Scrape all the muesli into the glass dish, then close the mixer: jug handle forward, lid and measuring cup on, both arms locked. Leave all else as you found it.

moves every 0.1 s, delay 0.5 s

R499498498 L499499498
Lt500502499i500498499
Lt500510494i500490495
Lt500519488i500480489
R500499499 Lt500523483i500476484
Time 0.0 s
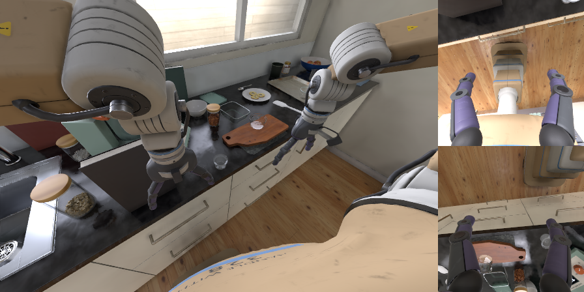C546 R564594331500600500410500457126t500426646i500574647e607502305 L479585292500600500590500543126t500575646i500426647e434507265 E474545

Lt500518485i500481486
Lt500509491
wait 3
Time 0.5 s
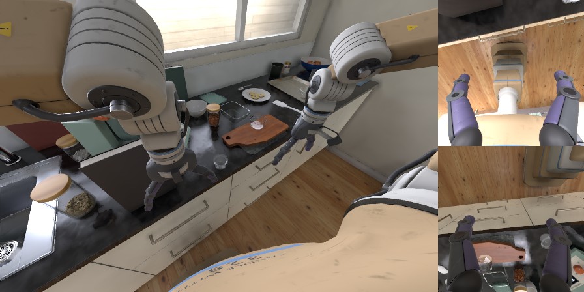C546 R564594331500600500410500457126t500426646i500574647e607502305 L479585292500600500590500543126t500588638i500413640e434507265 E474545

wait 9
B500498500
B502493500
B503485501
B505477501
B506470502
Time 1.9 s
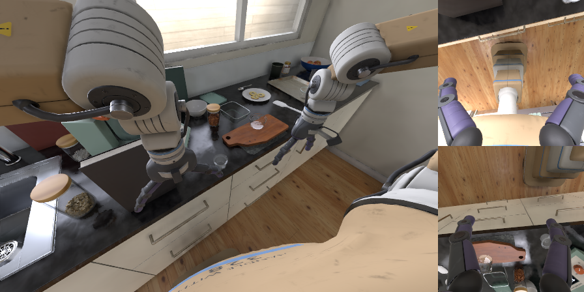C546 R564594331500600500410500457126t500426646i500574647e607502305 L479585292500600500590500543126t500601627i500400630e434507265 E474545

R501499499 B508463502
B509456502
B510451502
B511446503
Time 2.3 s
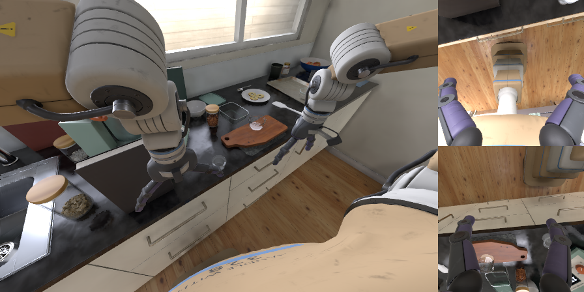C546 R565594331500600500410500457126t500426646i500574647e607503305 L479585292500600500590500543126t500601627i500400630e434507265 E474545

B512439503
B513436503
B514434503
B515429504
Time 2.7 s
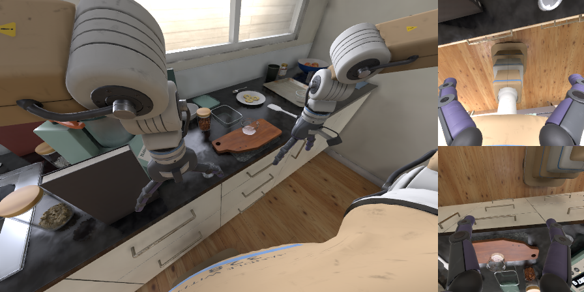C546 R564594331500600500410500457126t500426646i500574647e608503306 L479585292500600500590500543126t500601627i500400630e435507265 E474545

B515427504
B515428504
B515427504
B515429503
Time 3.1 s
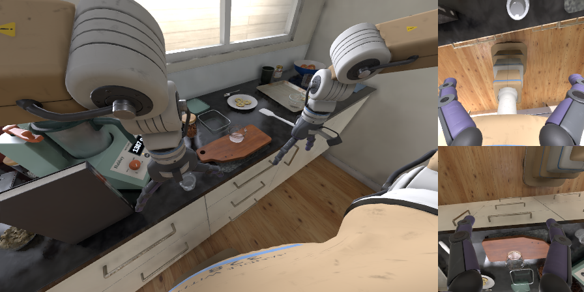C546 R564594331500600500410500457126t500426646i500574647e604503303 L479585292500600500590500543126t500601627i500400630e431507263 E474545

B515430503
B514433504
B513436504
B512441503
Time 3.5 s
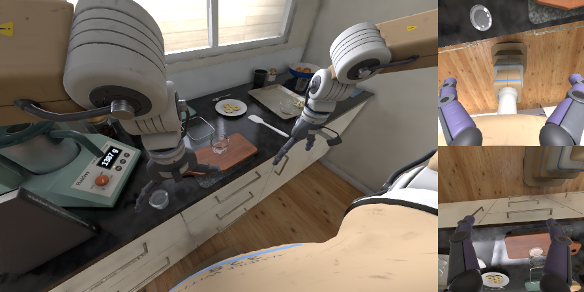C546 R564594331500600500410500457126t500426646i500574647e607502305 L479585292500600500590500543126t500601627i500400630e434507265 E474545

B511445502
B510451502
B509458502
B508463502
